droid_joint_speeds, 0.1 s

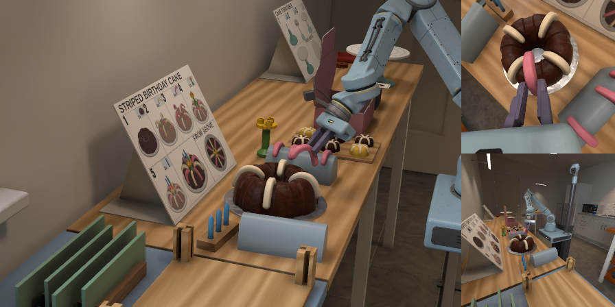R joints 41 45 78 136 -130 28 -104, 477 196 131, 47 53 -71, 74 -67 -1, 17. Torso joints 519. Base. Camera 124 1935 753, 29 -89 -35, -95 -32 4

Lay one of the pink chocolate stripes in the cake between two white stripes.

[-0.13, 0.22, -0.10, 0.00, -0.29, 0.21, 0.05, 0.81, -0.001, 0.000, 0.000, 0.00]
